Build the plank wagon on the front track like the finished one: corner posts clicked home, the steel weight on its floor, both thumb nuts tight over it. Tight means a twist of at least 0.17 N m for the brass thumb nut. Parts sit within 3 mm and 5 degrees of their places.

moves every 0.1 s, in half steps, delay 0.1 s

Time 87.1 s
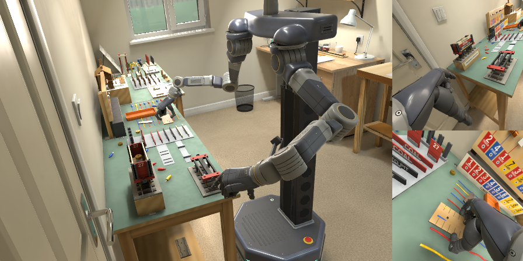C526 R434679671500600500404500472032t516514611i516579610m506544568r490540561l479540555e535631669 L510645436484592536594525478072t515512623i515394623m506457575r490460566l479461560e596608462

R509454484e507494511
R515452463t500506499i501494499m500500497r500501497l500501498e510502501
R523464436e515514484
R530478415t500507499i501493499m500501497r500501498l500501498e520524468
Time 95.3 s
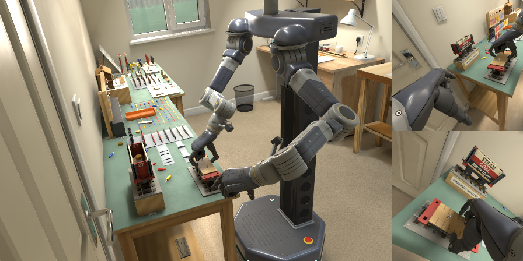C526 R489663507501600495404500471033t516514610i516579611m506545563r490543556l478542551e503627595 L510645436484592536594525478072t515512623i515394623m506457575r490460566l479461560e597608462

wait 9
Rt500506499i501494499
Rt500503500i500497500
Rt500500501i500500501
Rt500498503i500502503
Rt500496505i500503505
Rt499496507i500505507
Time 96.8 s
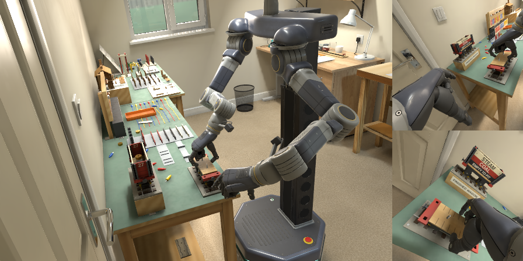C526 R489663507501600495404500471033t516514611i516580612m506545563r490543556l478542551e503627595 L510645436484592536594525478072t515512623i515394623m506457575r490460566l479461560e597608462

Rt499495508i500506508m500499504r500498502l500499501
Rt500496506m500500506r500498506l501498505
Rt501498502m500500506r500500505l500499503
Rt501499500m500500506r500499503l501498504
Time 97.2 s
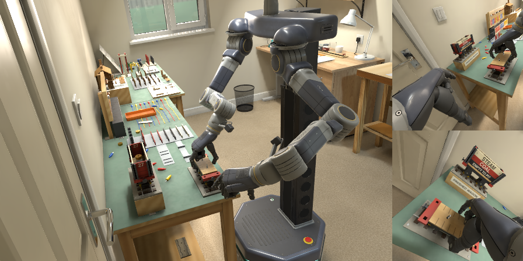C526 R489663507501600495404500471043t515507620i515587621m506544567r490541558l478541553e503627595 L510645436484592536594525478072t515512623i515394623m506457575r490460566l479461560e597608462

Rt500499499i500500499m500499505r500500502l501498503
R501496502m500499504
Rr500500502l500500502
R501486502r500500502
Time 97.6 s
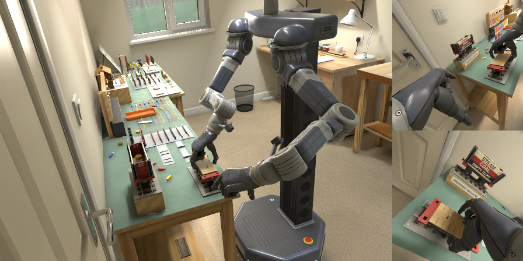C526 R489663507501600495404500471044t516506620i515587621m506544573r490541562l479538557e503627595 L510645436484592536594525478072t515512623i515394623m506457575r490460566l479461560e597608462

R501472502l500500501e490488493
R501454502r500500502l500500501e485482487
R499438502e484478483
R501434502e487476481
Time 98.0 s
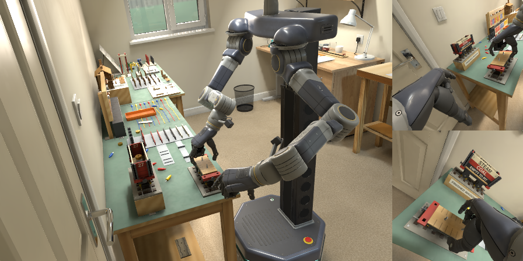C526 R489657507501600495404500471044t515506620i515587621m506543574r490541565l479538559e502625594 L510645436484592536594525478072t515512623i515394623m506457575r490460566l479461560e597608462

R501440502
R501454502
R501468502
R501480502
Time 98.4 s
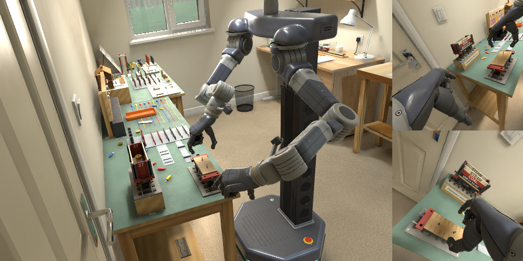C526 R489645507501600495404500471044t515506620i515587621m506543574r491541565l479539559e499620590 L510645436484592536594525478072t515512623i515394623m506457575r490460566l479461560e597608462

hold
hold
hold
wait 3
B500500502
